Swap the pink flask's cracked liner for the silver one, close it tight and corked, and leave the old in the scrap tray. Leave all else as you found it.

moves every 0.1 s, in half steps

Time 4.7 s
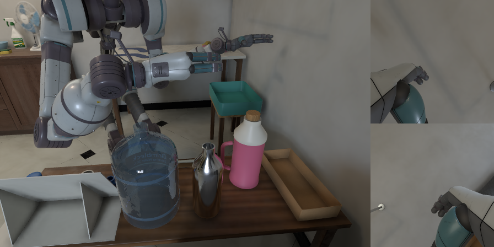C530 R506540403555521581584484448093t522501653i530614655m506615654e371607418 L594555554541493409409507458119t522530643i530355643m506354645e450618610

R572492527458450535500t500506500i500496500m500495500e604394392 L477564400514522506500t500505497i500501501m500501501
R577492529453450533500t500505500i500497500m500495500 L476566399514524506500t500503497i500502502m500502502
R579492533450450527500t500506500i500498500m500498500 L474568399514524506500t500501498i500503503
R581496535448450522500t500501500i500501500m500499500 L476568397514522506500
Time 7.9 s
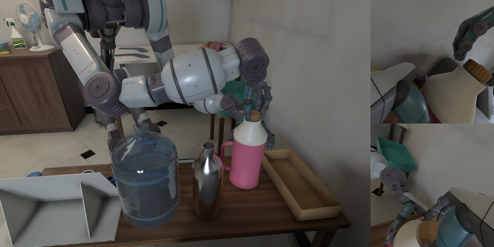C530 R558593426500600500570500571062t522517653i530601655m506599655e435566407 L560629429470534411405500532119t521519649i530367651m506366652e478627574

R500510500t500504500i500495500m500495500 L498504492t500499502i500502502m500504503
Rm500495500 Lt500496503i500505503m500505502
Rt500499500i500495500m500495500 Lt500495503i500506503m500506501
Ri500494500m500495500 Lt500494502i500506502m500505500
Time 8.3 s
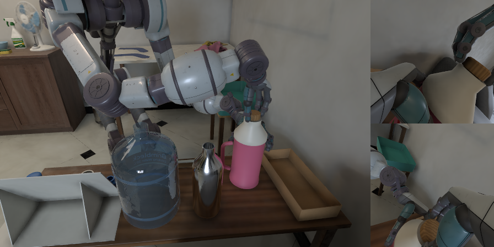C530 R558594426500600500570500571055t522519653i530595655m506592655e434567407 L560630429470534411405500532119t521516651i530372654m506372655e478628573

Ri500494500m500495500 Lt500498501i500505501m500505500
Rt500499500i500494500m500495500 Li501500500m500505500
Ri500494500m500495500 Li500499500m500505500
Ri500494500m500495500 Lm500505500
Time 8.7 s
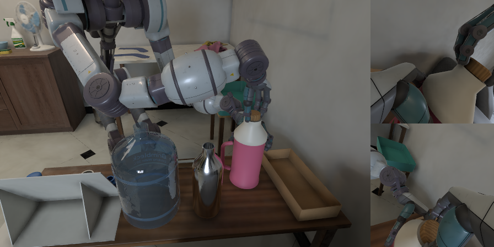C530 R558594426500600500570500571049t522517653i529587655m506587655e434567407 L560630429470534411405500532119t521517651i530372654m506378654e478628573

Ri500493500m500499500 Lm500505500
R500500500500502500500t500506500i500496499m500498499 Lt500495502i500503501m500501500
Rt501520498i500489497m500494498 Lt500481505i500512503m500505500
Rt502533493i500481494m500490496 Lt501466506i500520504m500510500
Rt503537491i500476492m500487496 Lt501465506
